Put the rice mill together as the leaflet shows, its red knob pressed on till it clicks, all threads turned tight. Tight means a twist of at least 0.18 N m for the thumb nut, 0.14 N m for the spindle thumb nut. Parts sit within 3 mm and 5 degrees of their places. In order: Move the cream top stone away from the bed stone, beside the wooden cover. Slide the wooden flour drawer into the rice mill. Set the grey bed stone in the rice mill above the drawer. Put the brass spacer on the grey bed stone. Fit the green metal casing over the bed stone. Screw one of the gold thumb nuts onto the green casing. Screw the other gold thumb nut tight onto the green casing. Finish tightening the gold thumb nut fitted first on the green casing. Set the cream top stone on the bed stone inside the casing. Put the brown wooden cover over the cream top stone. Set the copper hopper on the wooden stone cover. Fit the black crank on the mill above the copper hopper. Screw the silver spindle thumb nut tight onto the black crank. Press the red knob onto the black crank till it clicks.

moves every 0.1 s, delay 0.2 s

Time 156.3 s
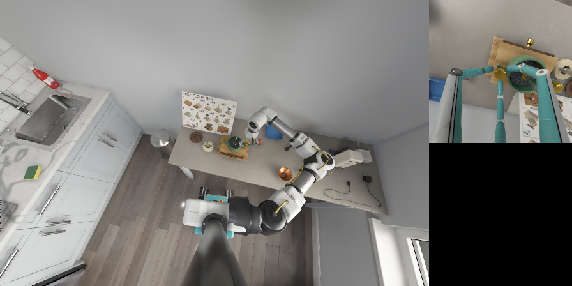C565 R553733356500600500412500547037t500476699i521512699m479512699e622668301

R499499499500459500500
R499499499500444500500
R498498499500433500500
R498498499501426500500
R498499499501423500500e501495499
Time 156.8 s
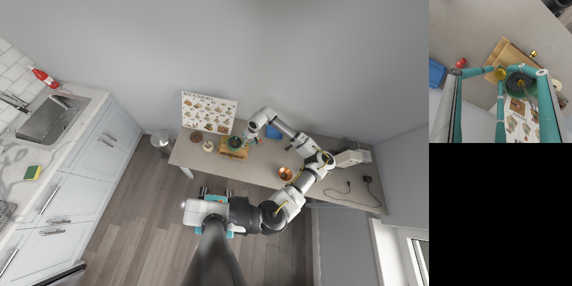C565 R554733356500600500400500497037t500475699i521512699m478512699e622667301

R499499499501422500500
R499499499500422500500
R499499499500422500500
R499499499500421500500
R499499499501421500500e502496498
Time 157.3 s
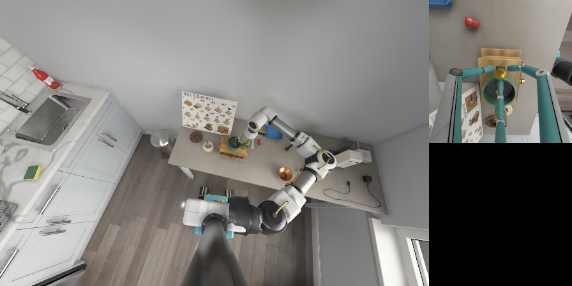C565 R553734356500600500442500419037t500475699i521512699m478512699e622666301

R499499499501421500500
R499498499501421500500
R499499499500421500500
R498498499500421500500
R498499499500422500500e502494499
